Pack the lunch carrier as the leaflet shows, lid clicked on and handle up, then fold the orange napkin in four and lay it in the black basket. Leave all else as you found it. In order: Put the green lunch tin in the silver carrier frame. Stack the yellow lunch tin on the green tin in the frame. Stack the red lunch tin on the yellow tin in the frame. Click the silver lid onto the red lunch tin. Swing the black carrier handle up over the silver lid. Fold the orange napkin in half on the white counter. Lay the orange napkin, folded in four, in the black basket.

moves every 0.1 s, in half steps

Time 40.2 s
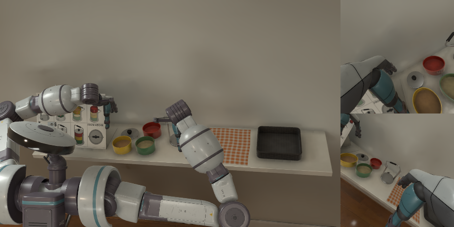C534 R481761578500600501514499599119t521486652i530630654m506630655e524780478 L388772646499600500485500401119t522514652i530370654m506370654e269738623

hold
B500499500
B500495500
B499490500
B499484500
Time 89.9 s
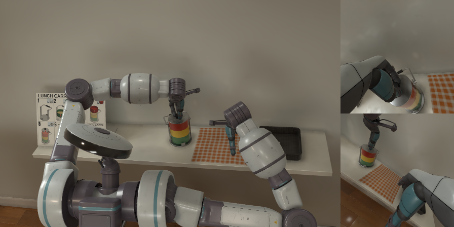C534 R537761565500600500515500599119t521486652i530630654m506630655e579781464 L477774641500600500530500405015t522459653i530425654m505422654e370708606

L498484500t501487496i500508498e500486494
Lt501485496i500509498e500494498
Lt501487496i500508498
Lt501485496i499509497
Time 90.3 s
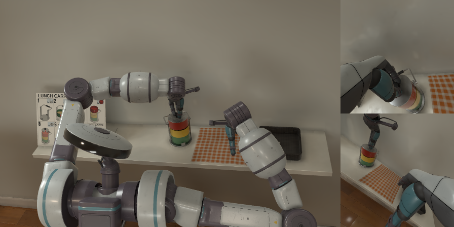C534 R537761564500600501515499599119t521486652i530630654m506630655e579780463 L477772641500600500530500405015t522459653i530425654m505422655e370707605

Lt501484495
L500502498
L500506498t501486496
L500506500t501494498i500504499m500503499
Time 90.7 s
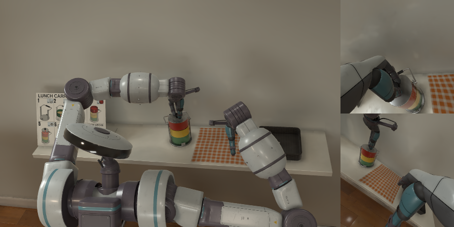C534 R537761565500600500515499599119t521486652i530630654m506630655e579780463 L477773641500600500530500405015t522459653i530425654m505422655e370707605

Lt500501500i501500500m500499500
Li500499500
Lt500501500m500499500
Li499499500m500499500
Lt500502500i500499500m500498500
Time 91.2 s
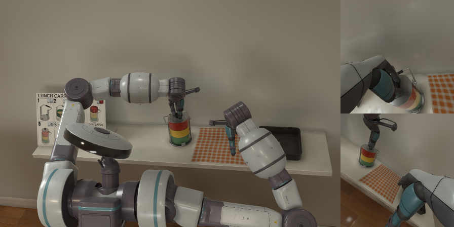C534 R537761565500600500515499599119t521486652i530630654m506630655e579780463 L477773641500600500530500405019t522460653i530423655m505420655e370707605

Lt500506500i500494500m500494500
Lt500510500i500489499m501491499
Li500488499m501493499
Li500494500m501498500
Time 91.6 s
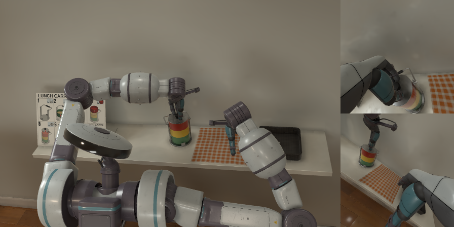C534 R537761565500600500515499599119t521486652i530630654m506630655e579780463 L477773641500600500530500405038t522470653i530411654m506412654e370707605

Li500500501
Lt500502501i500501501m500500501
L500486500
L500468500t500501500
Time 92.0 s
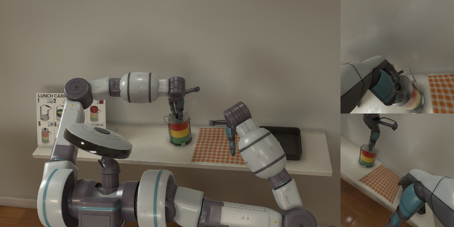C534 R537761565500600500515500599119t521486652i530630654m506630655e579780463 L477771641500600500530500405040t521472654i530412655m506412655e370707605

L486454497502500494500t500504500i500497500m500496500
L466450496505502484500t500507500i500493500m500493500e436480494
L444458497507502474500t500510500i500490500m500490500e400490498
L430472496510502469500t500511500i500489500m500489500e378506501
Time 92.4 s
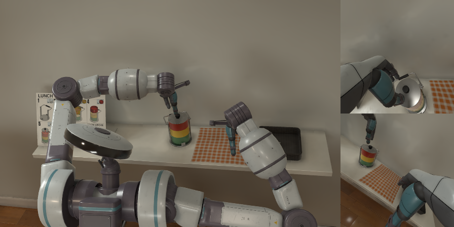C534 R537761564500600501515499599119t521486652i530630654m506630655e579781463 L470762640513599504529500404055t521479653i530404655m506404655e358704604

L428488496510502467500t500512500i500489500m500489500e370520500
L434498492508502464500t500512500i500489500m500489500e374528497
L446510491508502464500t500512500i500489500m500489500
L457520489510502467500t500512500i500489500m500489500
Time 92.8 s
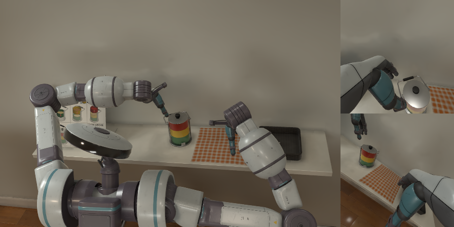C534 R537761564500600501515499599119t521486652i530630654m506630655e579781463 L458762639538592511528500404084t521494654i530390655m506390655e331709604

L467536488510502467500t500512500i500489500m500489500
L477548485508502464500t500511500i500489500m500489500
L485558483508502464500t500511499i500489499m500489499e436574502
L493566482510502467500t500510498i500490498m500489499e448578505
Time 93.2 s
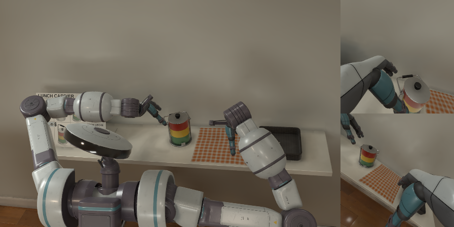C534 R537761565500600501515499599119t521486652i530630654m506630655e579781463 L454772636560578516526500403112t521508653i530376654m506376655e315723604

L495570480510504469500i500494499e456582503
L493572478508504470500i500496499e458586504
Re500498498 L487558479505502478500e466572500
L483534483503500488500e474540494
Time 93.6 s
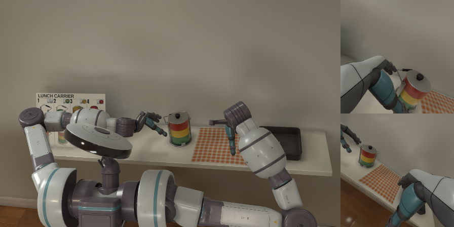C534 R537761565500600500515500599119t521486652i530630654m506630655e579780463 L453784631574565519524500403119t521513652i530370653m506370654e307739604

L487522489
hold
L500506500
hold
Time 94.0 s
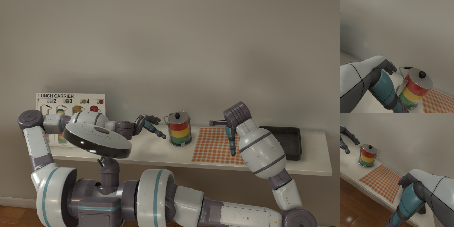C534 R537761565500600500515499599119t521486652i530630654m506630655e579780463 L452786630574564519525500403119t521513652i530370653m506370654e305742604

hold
hold
hold
hold
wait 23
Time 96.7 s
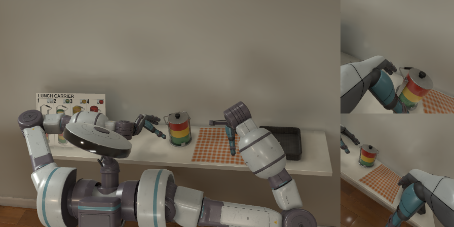C534 R537761565500600500515499599119t521486652i530630654m506630655e579780463 L452786630574564519525500403119t521513652i530370653m506370654e305742604

L514514503
L528526506500502500500
L540532508
L539524512e539510518
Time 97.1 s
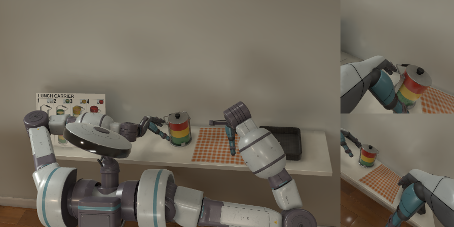C534 R537761565500600500515500599119t521486652i530630654m506630655e579780463 L458791632574564518524500403119t521513652i530370653m506370654e310745607

L525500509
L510472507
L500458502
L500456498500502500500e496468494
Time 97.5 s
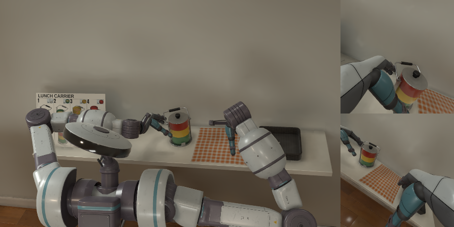C534 R537761565500600500515499599119t521486652i530630654m506630655e579780463 L460785633574564518524500403119t521513652i529370653m506370654e313743608

L502460492
L505462486
L507468480i501501500
Re502500500 L507466478e508474498
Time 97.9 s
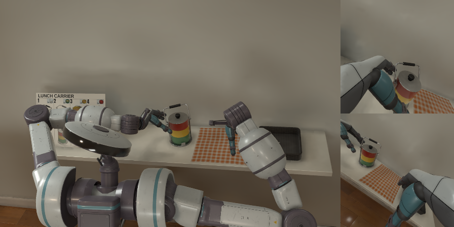C534 R537761565500600500515500599119t521486652i530630654m506630655e578780462 L461778630575564518523500403119t521513652i529370653m506370654e313738607

L507472474e510472499
L507478474i501504502
L507482476i501507502
L505488478i501507502
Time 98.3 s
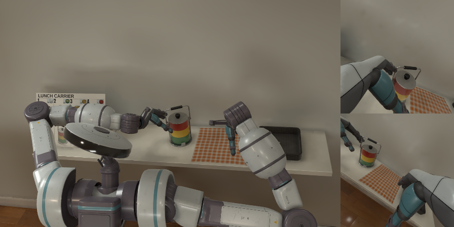C534 R537761565500600501515499599119t521486652i530630654m506630655e579780463 L462773625574564518523500403119t521513652i530375655m506370654e315733607

L505492480
L505494484i500505502
L503496490i500507502
Li500506501
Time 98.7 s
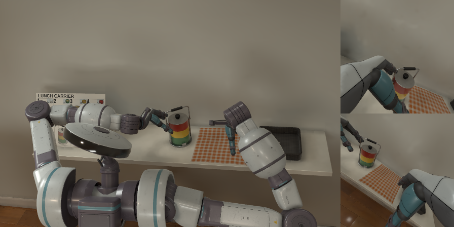C534 R537761565500600500515499599119t521486652i530630654m506630655e579780463 L463772622574564518523500403118t521513652i530379656m506370654e317733607

Li500503500
Li500501500
Li500503501
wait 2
Li500502500
Li500501500
hold
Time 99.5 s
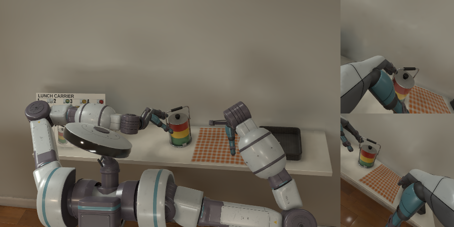C534 R537761565500600500515500599119t521486652i530630654m506630655e579780463 L463772622574564518523500403118t521513652i530381656m506370654e316733607

Li500502501
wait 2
Li500500499
hold
Li500499499
